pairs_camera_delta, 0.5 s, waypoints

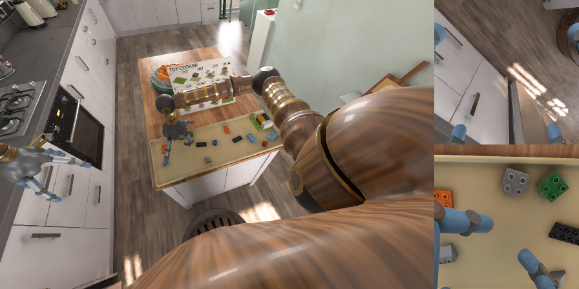R -211 -16 836, 0 53 85, 91 34 -21, 53, tips 0 -36 166, 146 0 157, 0 36 166, -141 0 162. L -683 132 625, 0 53 85, 91 -35 22, 195, tips 0 110 179, 110 0 179, 0 -110 179, -110 0 179. Camera 766, 0 -52 -85

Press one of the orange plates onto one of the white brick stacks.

R: position x=-48 y=+8 z=-1 rotation rx=-0.1 ry=-9.2 rz=-14.5 grip=-19 thumb thumb_x=+0 thumb_y=+10 thumb_z=-4 index index_x=+0 index_y=+0 index_z=+0 middle middle_x=+0 middle_y=-10 middle_z=-3 ring ring_x=-4 ring_y=+0 ring_z=-4 | L: position x=+0 y=+0 z=+0 rotation rx=+0.0 ry=+0.0 rz=+0.0
